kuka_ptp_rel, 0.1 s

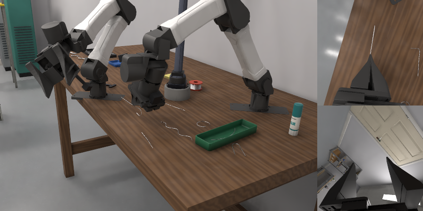R joints -25 -41 164 -17 52 22, 348 -305 984, 95 24 -23, -9 85 52, 75. L joints 51 34 83 59 63 99, 243 -110 920, -31 -34 -89, -73 68 0, 0. Camera 1134 133 1274, -91 -17 -37, -18 98 1

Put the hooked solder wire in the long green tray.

L: PTP_REL {A1 -1.03, A2 -1.28, A3 -0.16, A4 2.12, A5 1.57, A6 -5.42}
